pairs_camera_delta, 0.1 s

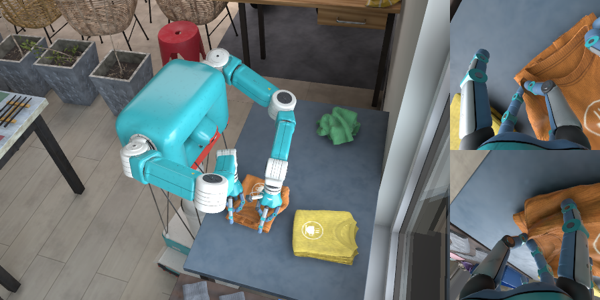R 32 222 1581, 12 90 43, 98 -5 -17, 0, tips 0 -1 123, 76 0 122, 0 12 122, -75 0 122. L 150 249 1538, -11 86 50, -92 -28 27, 0, tips 0 8 122, 75 0 122, 0 -2 123, -87 0 116. Base. Camera 1369, -12 -66 -74

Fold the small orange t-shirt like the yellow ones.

R: position x=-9 y=+11 z=-12 rotation rx=-2.2 ry=-0.8 rz=+1.1 thumb thumb_x=+0 thumb_y=+29 thumb_z=-27 index index_x=+0 index_y=+0 index_z=+0 middle middle_x=+0 middle_y=-40 middle_z=-37 ring ring_x=+0 ring_y=+0 ring_z=+0 | L: position x=-9 y=+11 z=-12 rotation rx=-2.8 ry=-0.5 rz=+0.9 grip=+1 thumb thumb_x=+0 thumb_y=-29 thumb_z=-25 index index_x=+0 index_y=+0 index_z=+0 middle middle_x=+0 middle_y=+39 middle_z=-44 ring ring_x=+2 ring_y=+0 ring_z=+1 | base forward=+0 left=+0 turn_left=+0.0
